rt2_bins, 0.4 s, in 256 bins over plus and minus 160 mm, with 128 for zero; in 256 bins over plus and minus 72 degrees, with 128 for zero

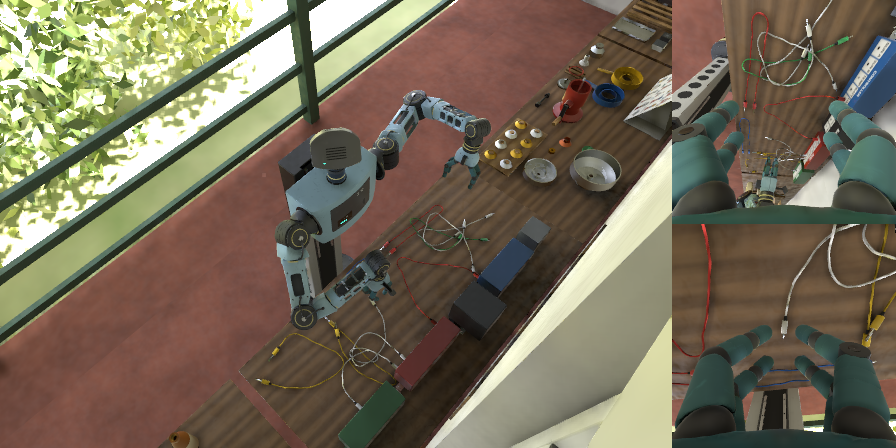R 328 -86 942, 5 -1 -100, -12 -99 1, 22, tips 19 -19 131, 19 19 131, -19 19 131, -19 -19 131. L 298 410 1135, 5 -26 -96, 98 18 0, 88, tips 19 52 131, 19 -52 131, -19 -52 131, -19 52 131. Base. Camera 776 -667 2594, -40 35 -85, 72 69 -5

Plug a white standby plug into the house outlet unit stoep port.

0 129 127 112 128 128 125 204 128 128 128 128 128 128 128 128 128 128 128 128 128 127 128 128 128 128 54 128 128 128 128 128 128 128 128 128 128 128 128 128 128 128
